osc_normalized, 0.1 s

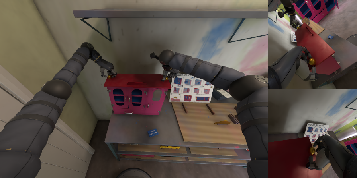R 650 -216 1189, 0 0 -100, 67 -74 0, 22, tips 16 21 107, 17 73 107, 6 44 74, -10 40 65, -21 39 59. L 662 194 1187, 0 0 -100, 10 100 0, 22, tips 17 -21 107, 17 -73 107, 7 -43 74, -10 -41 65, -21 -39 59. Base. Camera 134 2 1570, 73 2 -68, 3 -100 0

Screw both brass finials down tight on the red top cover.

[0.000, 0.000, 0.000, 0.000, 0.000, 0.042, 0.53, 0.000, 0.000, 0.000, 0.000, 0.000, 0.000, 0.000, 0.000, 0.000, 0.000, 0.000, 0.000, 0.000, 0.000, 0.000, 0.003, 0.001, -0.001, 0.000, 0.000, 0.042, 0.54, 0.000, 0.000, 0.000, 0.000, 0.000, 0.000, 0.000, 0.000, 0.000, 0.000, 0.007, 0.003, 0.000, 0.000, 0.000, 0.000, 0.000, 0.000]
